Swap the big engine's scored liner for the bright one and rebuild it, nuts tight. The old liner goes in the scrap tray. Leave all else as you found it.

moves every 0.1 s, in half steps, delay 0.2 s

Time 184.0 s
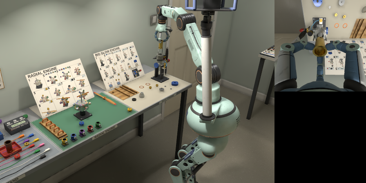C529 R548693796500600500403500475032t500475632i520512632m479511632e579625714

R501518498508500506500
R503514497513500513500
R505508494513500513500t500511493i489490493m513493492
R507508495509500511500
R504508498508500506500
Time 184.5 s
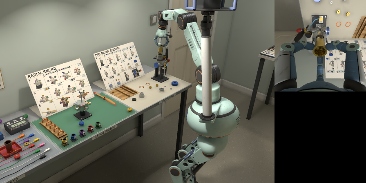C529 R548700795494600506403495474032t500475632i520512632m479511632e582620710

R501506498
R500502497
R503502497i487491492m511491493
R505502497
R505500497498500499500
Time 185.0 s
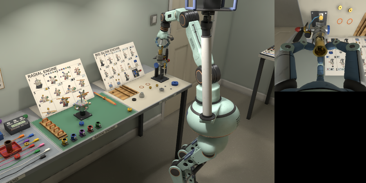C529 R549701795490599510404493474032t500475632i522511633m480512632e583618708

R501502498497500497500
R497506500494500495500
R493508505491500489500
R491510508489500488500
R492514509489500491500
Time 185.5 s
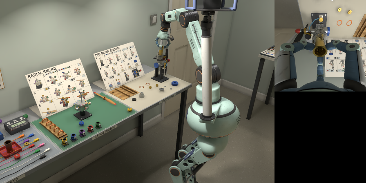C529 R549702794493600507404495474032t500475631i521511633m480512632e581621710

R495516506491500492500
R497516503
Rt500510496i487492493m512491493
hold
hold
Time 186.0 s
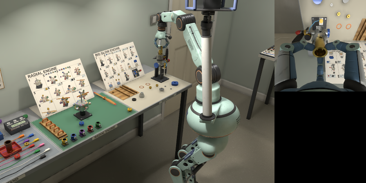C529 R548703796500600501403500474032t500476630i521511632m479512632e579626715

R500504500
R500496500
R500490500
R500486500
R500486497
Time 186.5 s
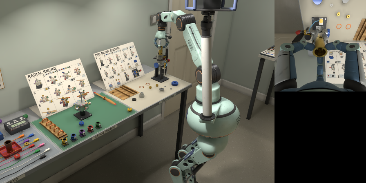C529 R548702796500600500403500474032t500475631i521511632m479511632e579626715

hold
R500496500
hold
hold
hold
